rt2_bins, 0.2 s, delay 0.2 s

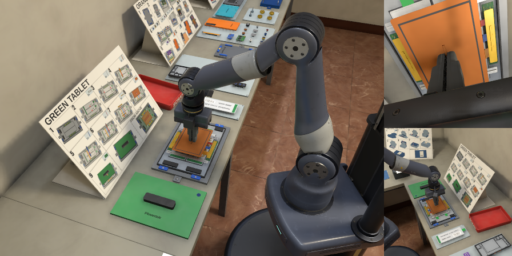R 385 -222 833, 0 0 -100, -86 50 0, 2. Camera 540 625 1673, -13 -72 -68, -98 18 0

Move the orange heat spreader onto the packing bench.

0 145 149 134 128 128 128 255
